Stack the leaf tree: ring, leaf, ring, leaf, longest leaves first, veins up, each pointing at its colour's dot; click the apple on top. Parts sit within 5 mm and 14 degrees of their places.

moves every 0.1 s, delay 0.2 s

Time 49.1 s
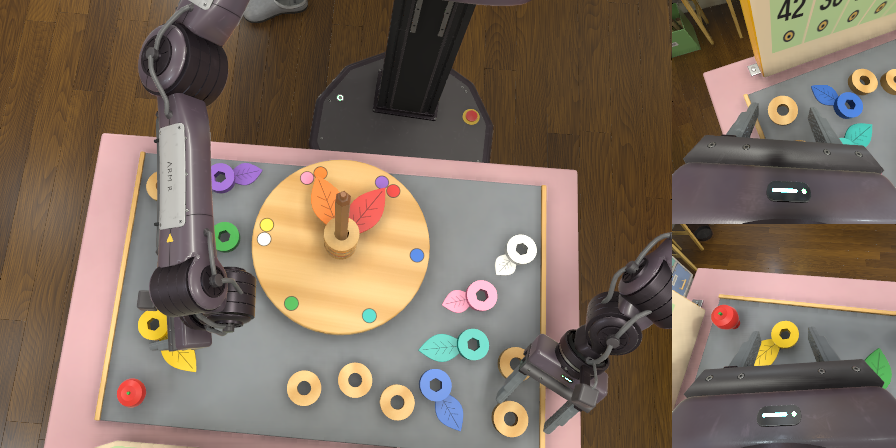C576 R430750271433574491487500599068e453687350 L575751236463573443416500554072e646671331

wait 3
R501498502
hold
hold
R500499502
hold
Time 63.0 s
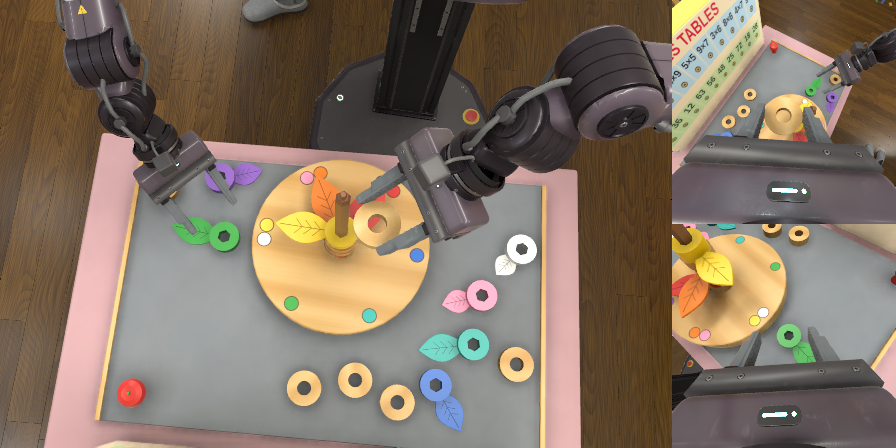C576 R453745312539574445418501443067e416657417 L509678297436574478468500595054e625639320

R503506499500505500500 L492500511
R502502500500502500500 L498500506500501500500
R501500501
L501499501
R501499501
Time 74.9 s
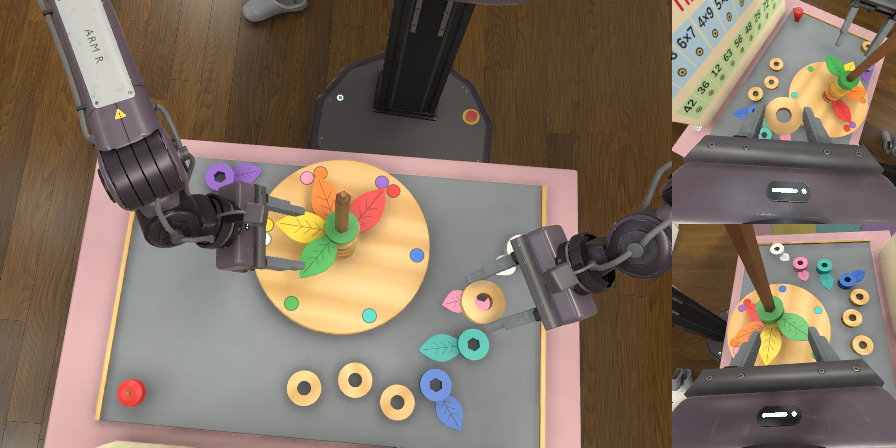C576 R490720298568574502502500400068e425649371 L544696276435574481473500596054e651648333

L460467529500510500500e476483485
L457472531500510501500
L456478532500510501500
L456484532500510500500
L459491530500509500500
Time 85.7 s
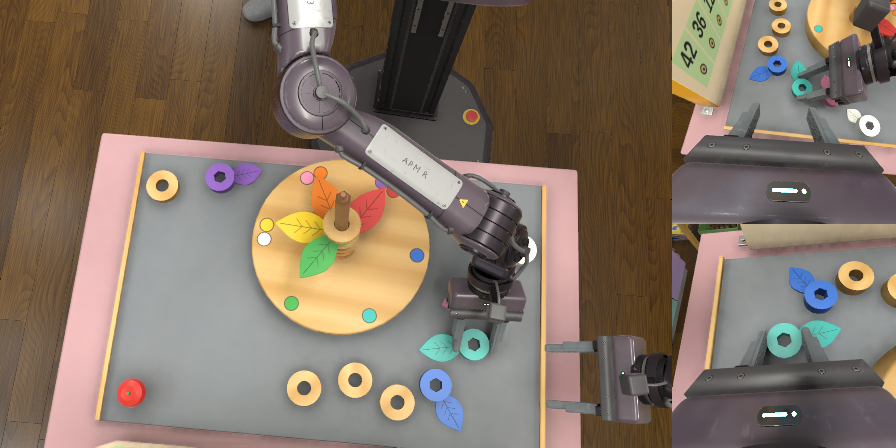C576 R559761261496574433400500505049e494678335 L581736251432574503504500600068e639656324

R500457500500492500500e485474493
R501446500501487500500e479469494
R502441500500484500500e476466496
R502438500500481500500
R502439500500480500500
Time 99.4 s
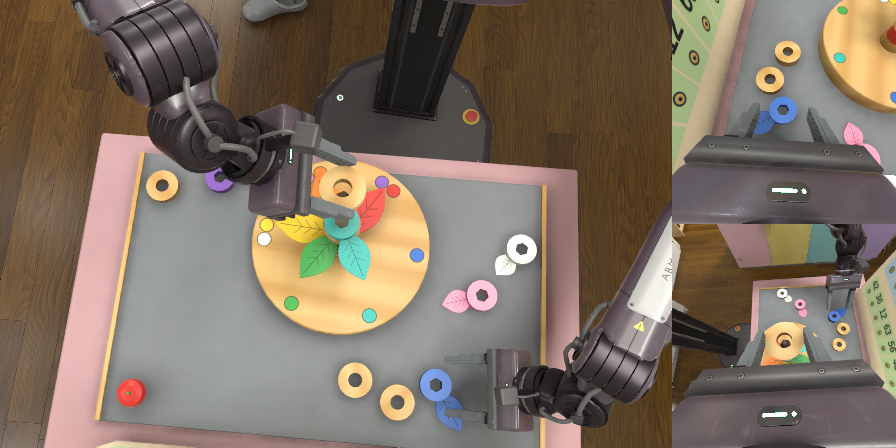C576 R506678304568573497496500400054e424639375 L546750247432574503504500600068e614668316

R501508501 L490518502
R501510501 L492516503
R501511502 L496512503500500500460
R501512502 L499506502500500500460
R501515502 L500502502500500500460
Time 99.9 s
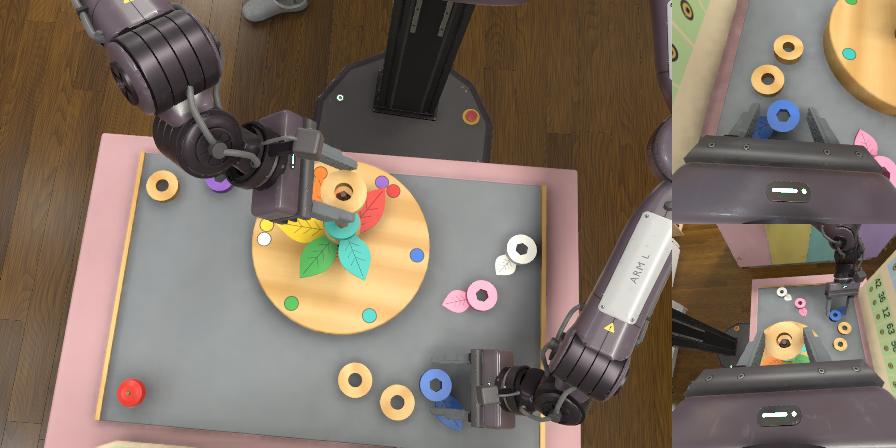C576 R507683304568573497496500400054e424641375 L542759247432574503505500600068e606674317

R501520501
R501525501 L501500503500500500460
R501531501 L501499502500500500490
R500536501 L501499502500500500490
R500536501 L501499503500500500490
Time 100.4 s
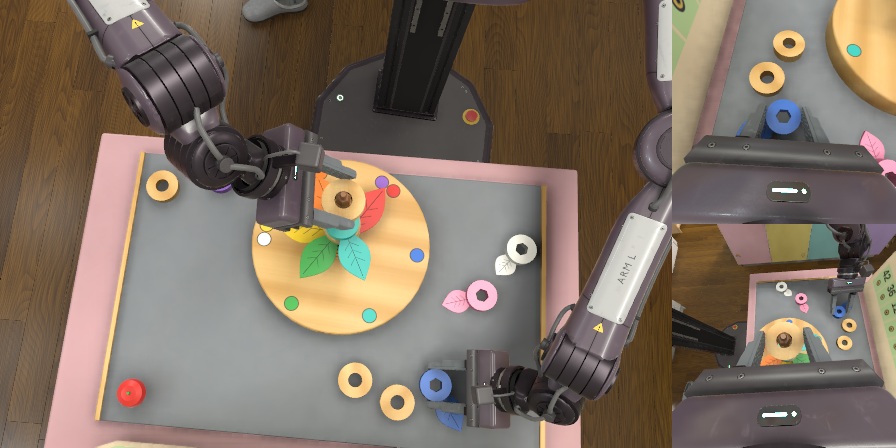C576 R507694304568573497496500400054e423646375 L541760247432574503505500600050e604675317

R501533501e503509495
R501526501e501505496
R501519501
R501513501
R501508502500500501518
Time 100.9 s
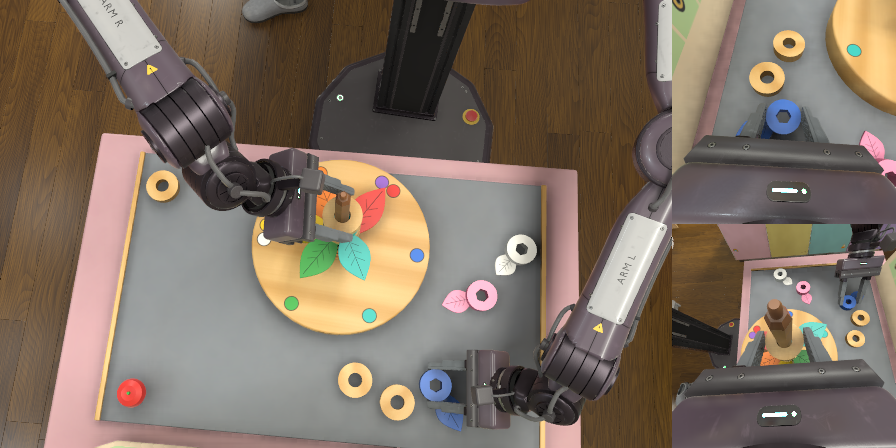C576 R507712304568573497496500400054e423651374 L541760247432574503505500600050e604675317

R501504501
R501502501
hold
hold
hold
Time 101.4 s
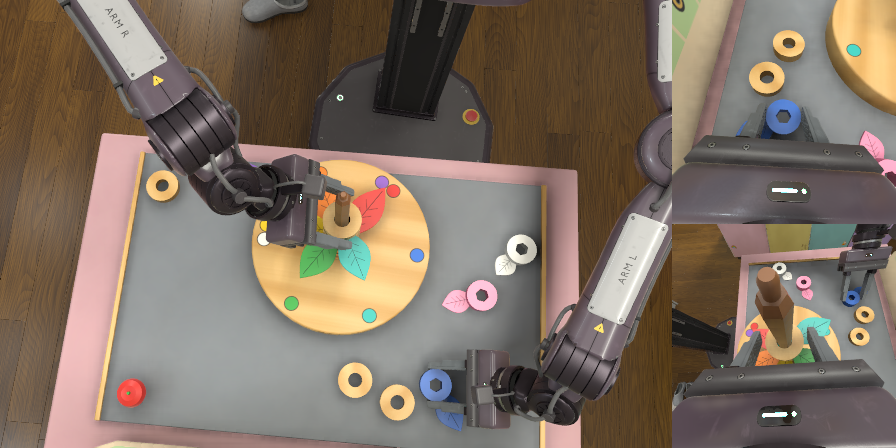C576 R507715304567574497496500400072e423652374 L541760247432574504505500600050e604675317

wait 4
L502499503
hold
hold
hold
R497498501500501500500 L501495502
R490496502 L501488503500499500500
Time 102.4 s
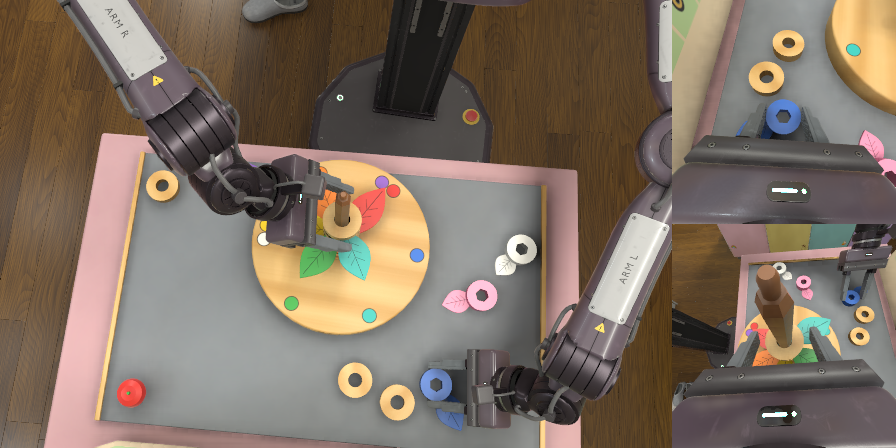C576 R507715304567574497496500400072e423652374 L541760247432574504505500600050e605675317

R476493505500502500500 L499472505500497500500
R462492508500504500500 L497457509500495500500e534476500
R453497512500506500500 L494447514500492501500e541474503
R448505516500508500500 L490443517500490501500
R449512519500510500500 L487444520500488500500
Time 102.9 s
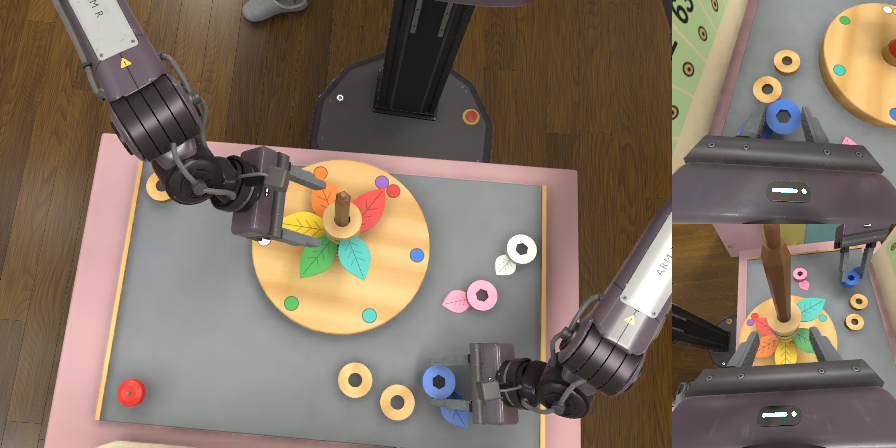C576 R491713307567574493489500401072e419651385 L540744250432574498496500600050e621665317

R450517520500512500500 L486445522500487500500
R451520521500512500500 L485446523500487500500
R452521522500512500500 L484447524500487500500e511484504
R453521522501512500500 L484449525501486501500e507482503
R453521521500512501500 L484450526501486501500
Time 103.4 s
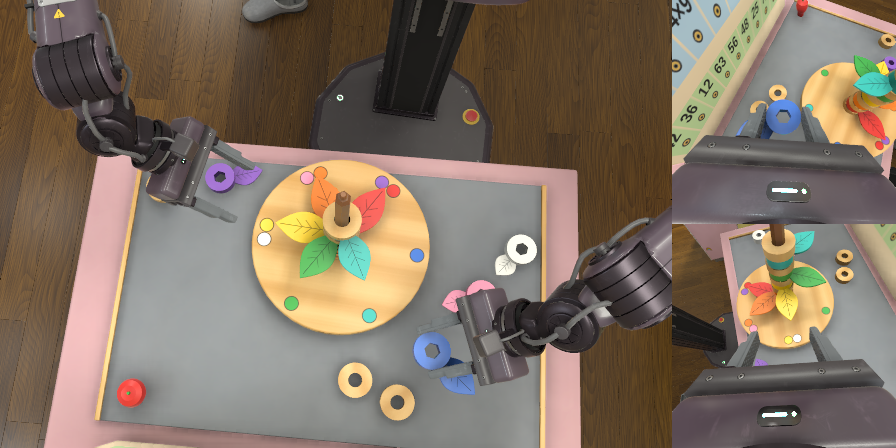C576 R463722318565573478468500405072e415655409 L532714261435574481472501596050e636656322

R453522521500512501500 L482452529500486500500
R453521521500512500500 L481452530500486500500
R454522521500512500500 L479456533500486500500
R456525519500512501500e503503514 L477460536501486500500e473472492
R465528515500512501500e502504508 L475469540501486500500e465472492
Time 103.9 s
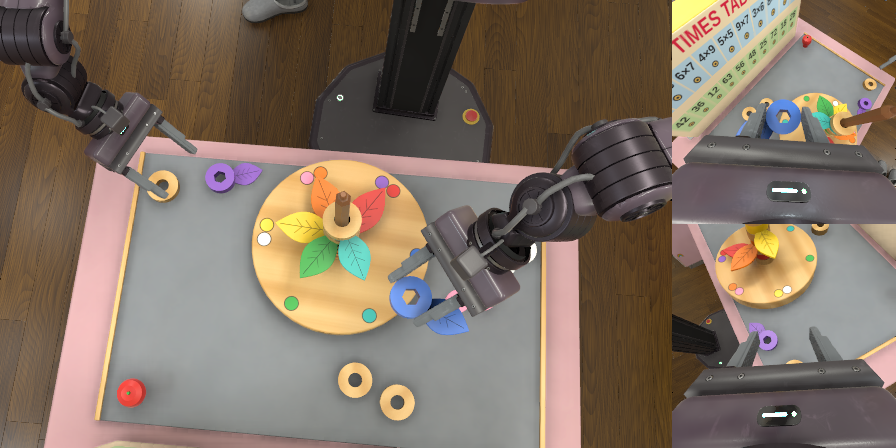C576 R436735329558573464447500415072e417656424 L521687277443573464447500585050e632646321

R475529510500511500500e501502502 L474477542500486500500e459473493
R486526505500509500500 L475487540500487500500e457469497
R496520501500506501500 L478494536500489500500e460463504
R501511499500503501500 L484499528500492501500e468467508
R503504500 L490501520501494501500e476479507
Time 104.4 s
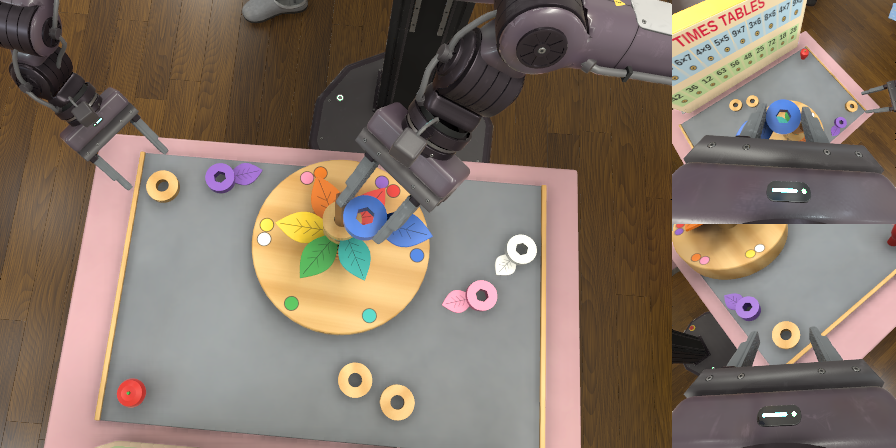C576 R423750334550573455433500426072e418657426 L507677298453573451428501569050e612628320

R503500500500501500500 L495501511501497500500
L499500505500499500500
hold
L501499502
hold
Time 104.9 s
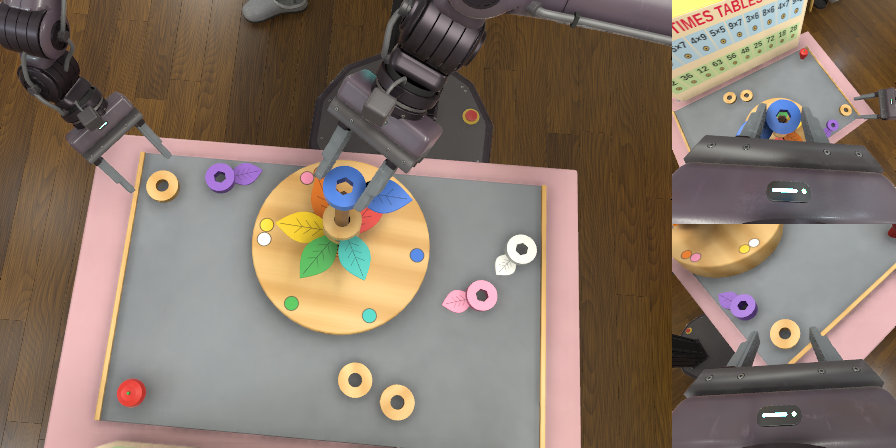C576 R424751333550573454432500427072e418657425 L504677303456573448424500565050e605622322

hold
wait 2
L502500500
L502500499
R502498500
hold
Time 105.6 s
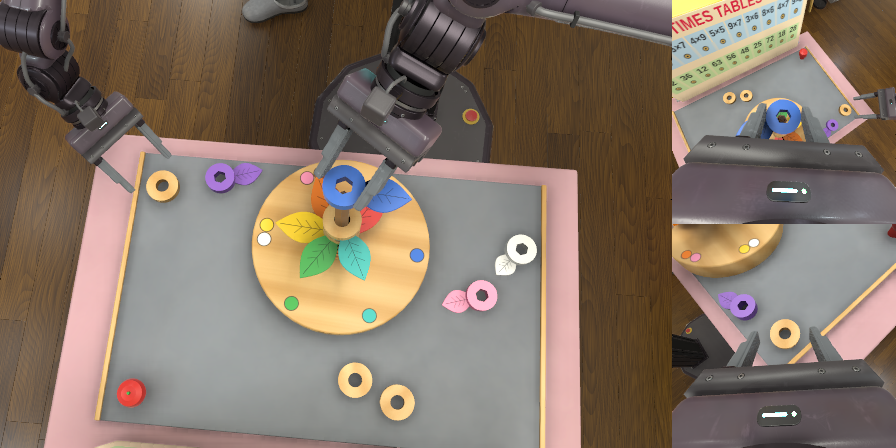C576 R424751333550573454432500427072e418657426 L504677303456573448424500565050e605622322

R501499501
hold
R502502500 L501500501
R504507498 L501502501
R507512496 L501505501
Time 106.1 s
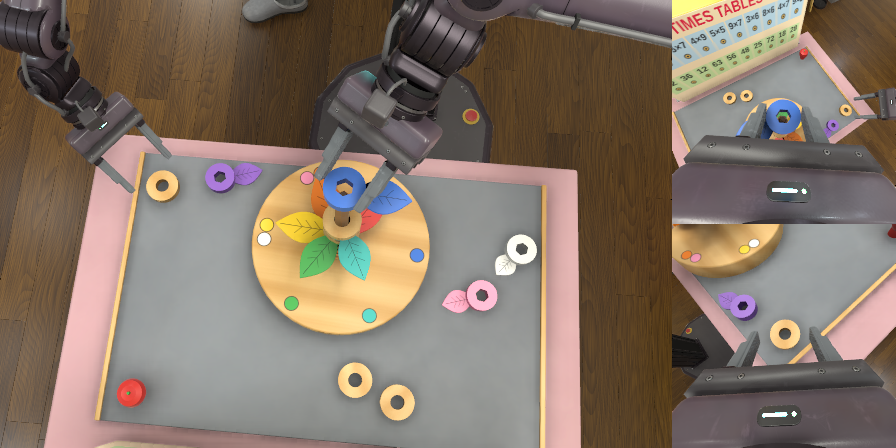C576 R424752333550573454432500427072e418657425 L504678303456573448424500565050e605623322

R509517494 L501508501
R508517494 L502510500
R506514496 L502512501
R504509499500500500460 L502513501
R502504500500500500460 L501516502
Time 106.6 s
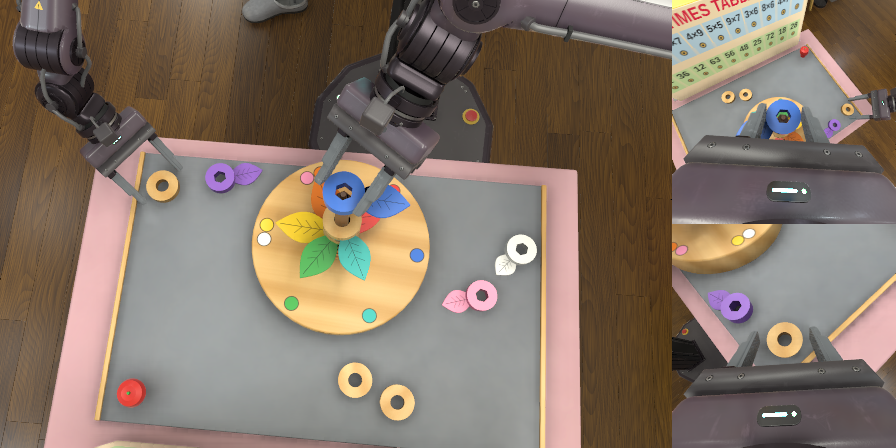C576 R428760330550573454432500427072e416658418 L504683303456573448424500565050e605625320

R501501501500500501460 L501520501
L502526501
R501499501500500500460 L502531501e495513495
R501499501500500500490 L501536501e495515495
R501499501500500500490 L501534501
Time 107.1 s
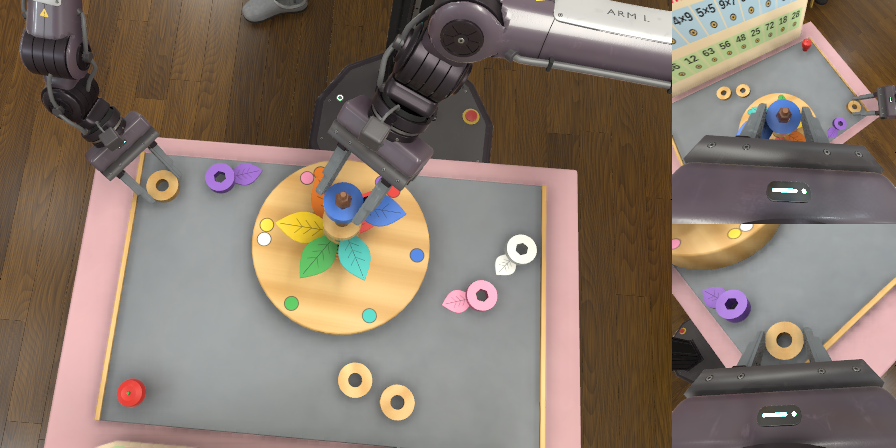C576 R428761330550574454432500427053e416658417 L504696303456573448424500565050e604631318

R501498501500500500490 L502527501
L502519501
L501512501
R501499501 L501507501500499500523
L502504501
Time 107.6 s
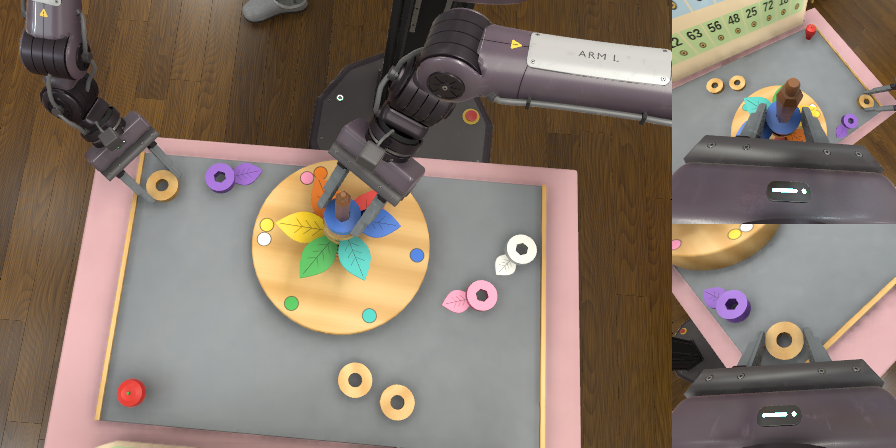C576 R428761330550574454432500427053e416658417 L503709303456573448424500565050e603638316

hold
hold
hold
L501499502
hold
